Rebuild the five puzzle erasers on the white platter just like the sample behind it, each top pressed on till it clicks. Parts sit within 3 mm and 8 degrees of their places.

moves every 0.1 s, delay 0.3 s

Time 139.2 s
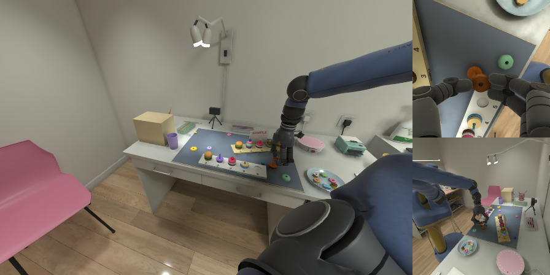C531 R587615382501600500496500400027t500473659i515522660m485523660e651482306 E463531

R453499504500511501500
R461501502500508500500
R469503501500504501500
R480504500500502501500
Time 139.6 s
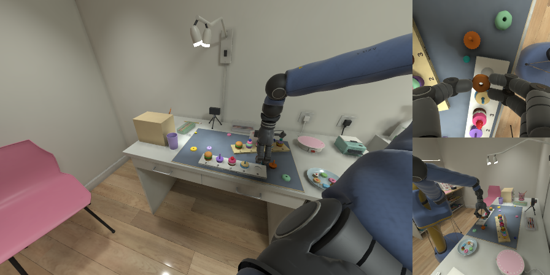C531 R565614384500600500476500403027t500473659i515522660m485523660e646487322 E463531

R489504500
R495502499
hold
hold
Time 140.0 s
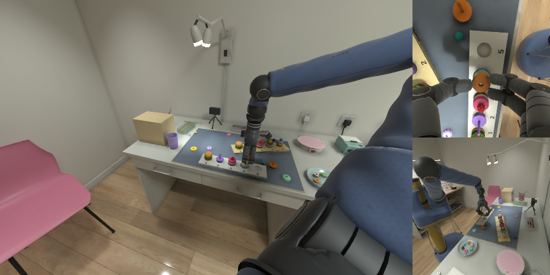C531 R552615385501600500468500405027t500473659i515522660m485523660e640489334 E463531

hold
R500499499
hold
R501499499
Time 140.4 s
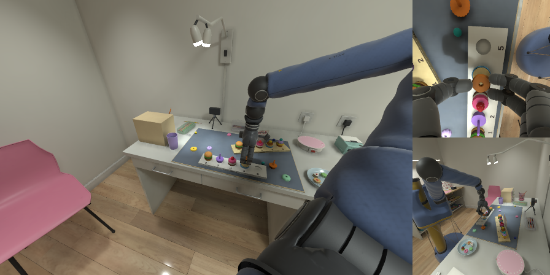C531 R551616385500600500468500405027t500473659i515522660m485523660e640490336 E463531

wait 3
R499500499
R499502498
R500505498
R500506498
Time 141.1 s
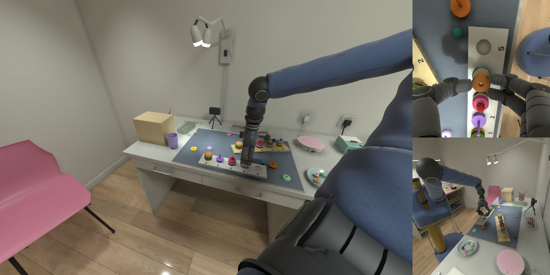C531 R551617385500600500468500405027t500473659i515522660m485523660e640490335 E463531

R500506499
R500507499
R499508499
R499507499
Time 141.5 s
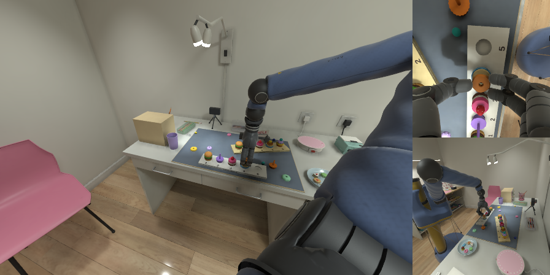C531 R551619385500600500468500405027t500473659i515522660m485523660e640492336 E463531

R500503499
hold
hold
hold
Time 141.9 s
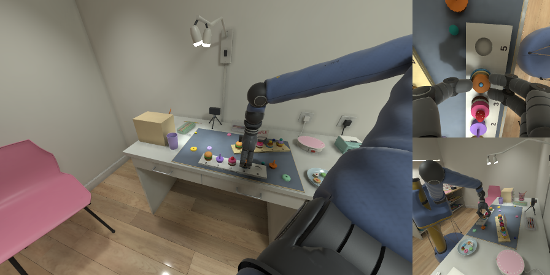C531 R551623385500600500468500405027t500473659i515523660m485523660e640494338 E463531

hold
hold
R499498499
hold
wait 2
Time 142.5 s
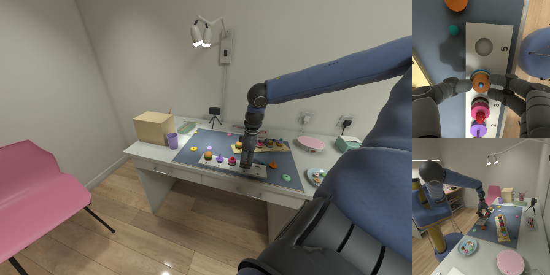C531 R551623385500600500468500405027t500473659i515523660m485523660e640494338 E463531

Rt500502499i500499500m500499500
Rt500501500i500499500m500499500
Rt500498500i500502500m500502500
Rt500497500i500503500m500503500
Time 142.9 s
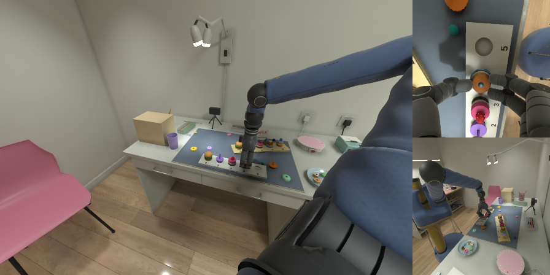C531 R551623385500600500468500405027t500473659i515523660m485523660e640494338 E463531

Rt500495500i500505500m500505500
Rt500498500i500505500
Rm500503500
hold
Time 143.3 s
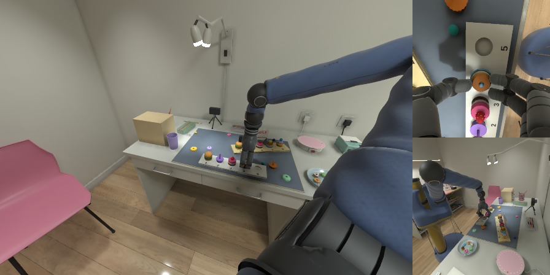C531 R551623385500600500468500405031t500471659i515525660m485525660e640494338 E463531

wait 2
R500495498
R500490498
R507485499t500496500i500504500m500504500
R519482500
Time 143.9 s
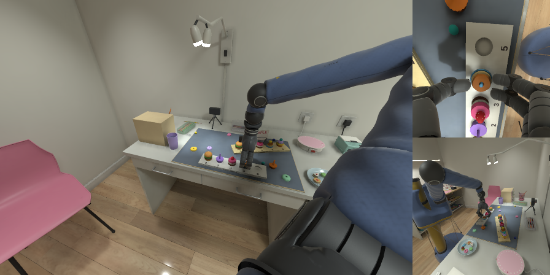C531 R551623385500600500468500405036t500470659i515529660m485528660e640494338 E463531

R532484500t500497500
R543489500
R549493501
R552496501e513487461
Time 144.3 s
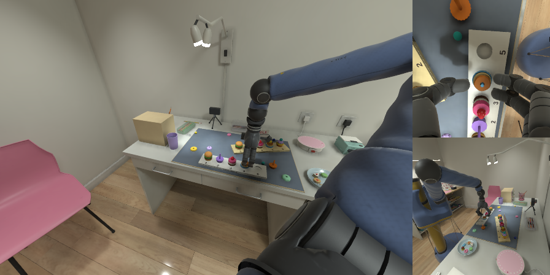C531 R555618385500600500468500405041t500467659i515531661m485531660e643491333 E463531

R549498501
R542501501
R532503500
R519505499
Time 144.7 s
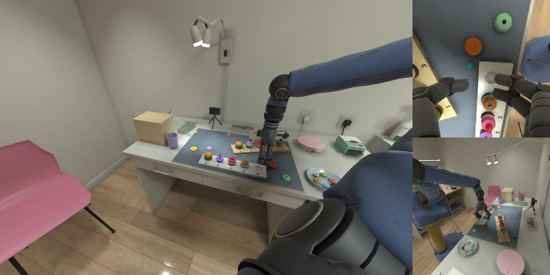C531 R575615386499600500468500405044t500466659i515533661m485532660e649487316 E463531

R509504500
R503501499
hold
hold
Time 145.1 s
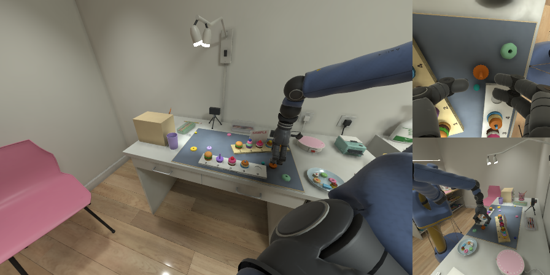C531 R589616386499600500468500405044t500466659i515533661m485532660e652485308 E463531

hold
R499505500
R499513500
R500519500
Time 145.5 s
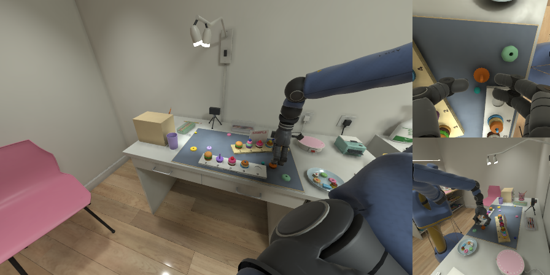C531 R590617386500600500468500405044t500466659i515533661m485532660e652485308 E463531

R500521499
R499519499
R499515499
R499510499
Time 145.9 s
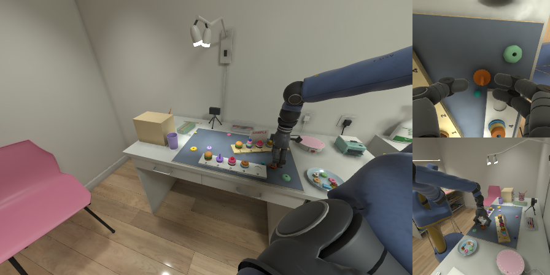C531 R590622387500600500468500405044t500466659i515533661m485532660e652487311 E463531

R499505499
R500501499
hold
Rt500501500i500495500m500495500
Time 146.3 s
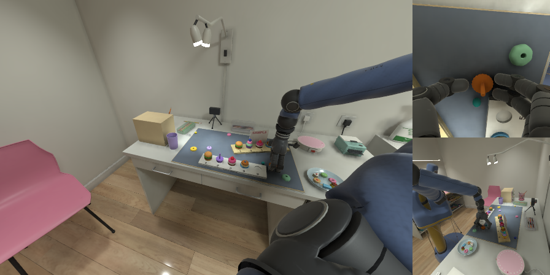C531 R590630387500600500468500405044t500466659i515533661m485532660e653491314 E463531

Rt500502500
Rt500505500i500494500m500495500
Rt500506500i500494500m500495500
Ri500494500m500495500
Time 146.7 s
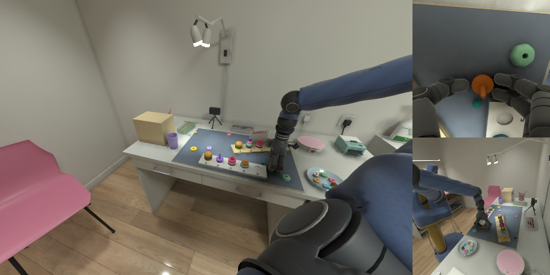C531 R590630387500600500468500405041t500466659i515531661m485530660e653491315 E463531

Rt500499500i500499500m500494500
Rt500500499i500498499m500499499
Rt500502498i500498498
Rt500502499i500499499
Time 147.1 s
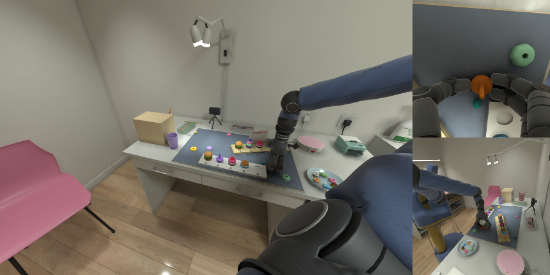C531 R590630387500600500468500405033t500471659i515526661m485525661e653491315 E463531

R500496499t500503499i500498499m500498499
R499491498
R497484498
R493480497
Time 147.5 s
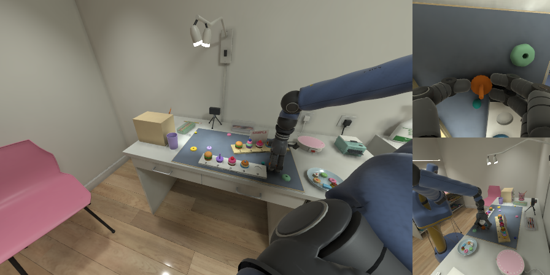C531 R590630387500600500468500405033t500470658i515526660m485525660e653491314 E463531

R482480494
R472483490
R465489488
R464494488i500497499
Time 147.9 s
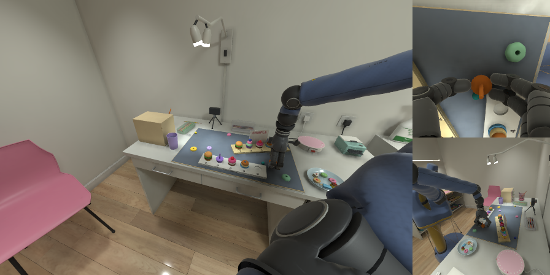C531 R588624386500600500468500405032t500470658i515525660m485525660e653489313 E463531

R468497490t500503499
R475499492
R483501494
R491503496
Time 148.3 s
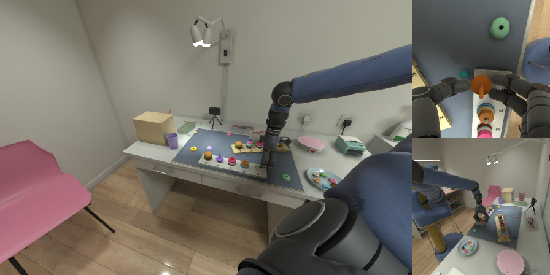C531 R573620382500600500468500405032t500470658i515525660m485524660e651489317 E463531

R496501498
hold
hold
hold
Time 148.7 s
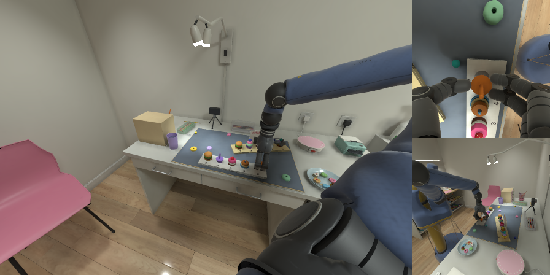C531 R567622380500600500468500405031t500471658i515525660m485524660e650492322 E463531

R500503498
R501507498
R500510498
R500509499
R499508499
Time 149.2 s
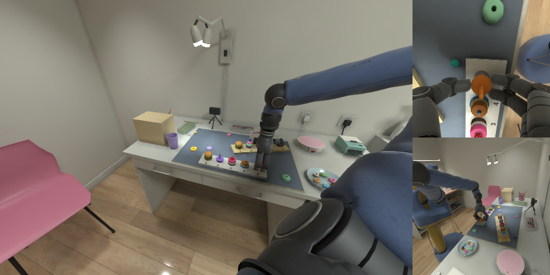C531 R567623380500600500468500405031t500471658i515525660m485524660e650493323 E463531

R500505499
R500502498
R500500499
R499499499
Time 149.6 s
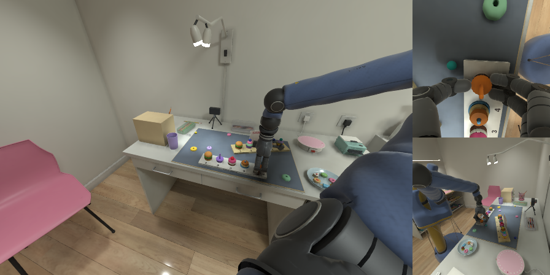C531 R567627380500600500468500405031t500471658i515525660m485524660e650495325 E463531

hold
Ri500498500
Rt500501500i500499500m500499500
Rt500499500i500501500m500501500
Rt500498500i500502500m500502500
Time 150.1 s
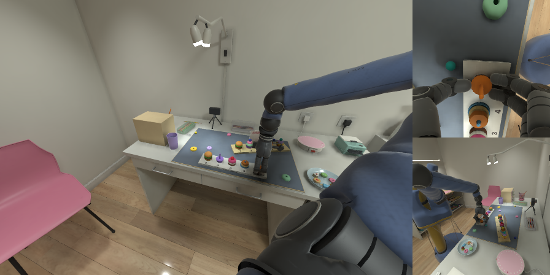C531 R567628379500600500468500405031t500471658i515525660m485524660e650496326 E463531

Rt500496500i500504500m500504500
Rt500495500i500505500m500505500
Rt500497500i500505500m500506500
Rt500499500
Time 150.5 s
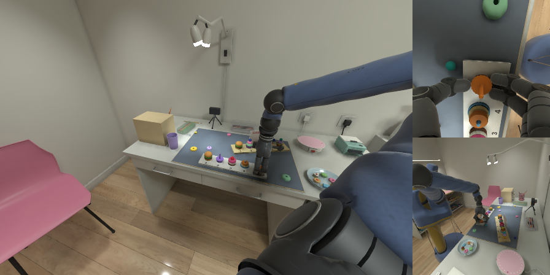C531 R567628379500600500468500405034t500469659i515526661m485526660e650496326 E463531

R500498499
R500493499
R501488498
R508483495
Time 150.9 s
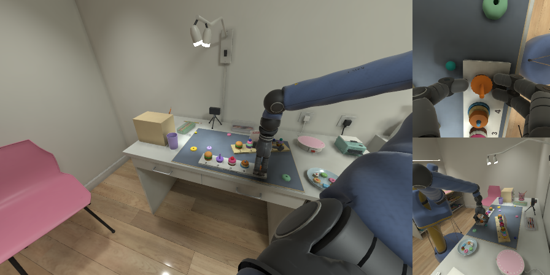C531 R567628379500600500468500405043t500466659i515531661m485532660e650496326 E463531

R517481491
R529485486
R539491482
R544496480
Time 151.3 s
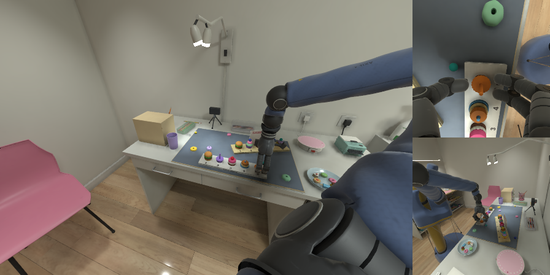C531 R570623378500600500468500405044t500466659i515532661m485532660e650493322 E463531

R543499481
R538502483
R530504487
R519505491
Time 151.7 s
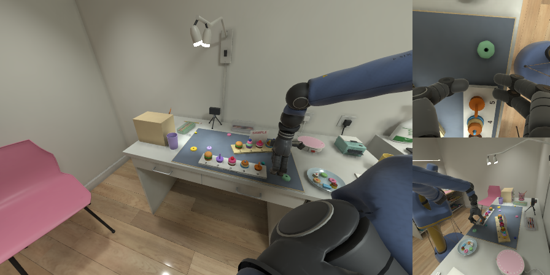C531 R586620371500600500468500405044t500466659i515532661m485532660e654485304 E463531

R510505495
hold
hold
R499498499
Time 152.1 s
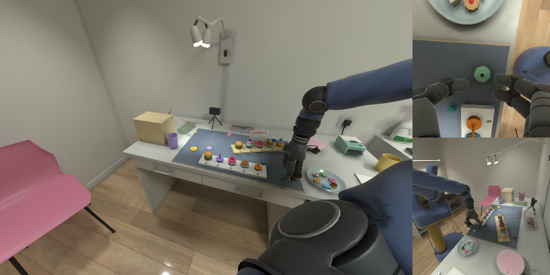C531 R597622367500600500468500405044t500466659i515532661m485532660e656483291 E463531

hold
R500500499
R500506499
R500512499
R500515500
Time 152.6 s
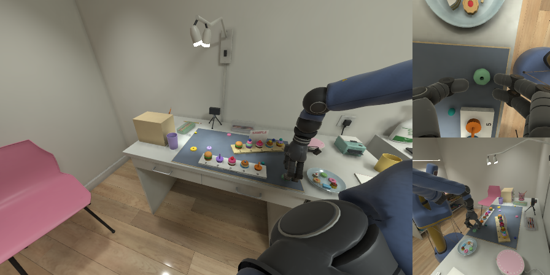C531 R598623366500600500468500405044t500466659i515532661m485532660e656482291 E463531

R499514500
R499510499
R499506499
hold
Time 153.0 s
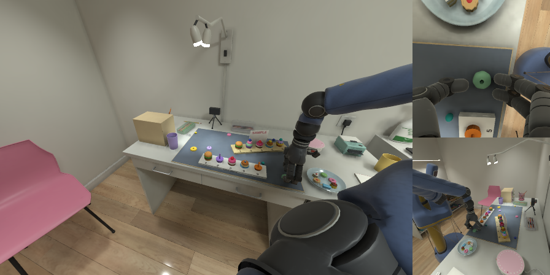C531 R598627366500600500468500405044t500466659i515532661m485532660e657485293 E463531

hold
Rt500502500i500495500m500496500
Rm500495500
Rt500505500i500494500m500495500
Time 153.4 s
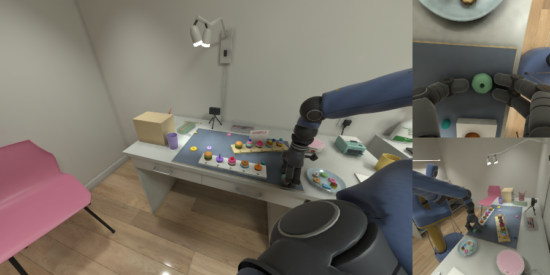C531 R598631366500600500468500405044t500466659i515532661m485532660e657487296 E463531

Rt500506500i500494500m500495500
Ri500494500m500495500
Ri500494499m500495500
Rt500498500i500499499m500495500
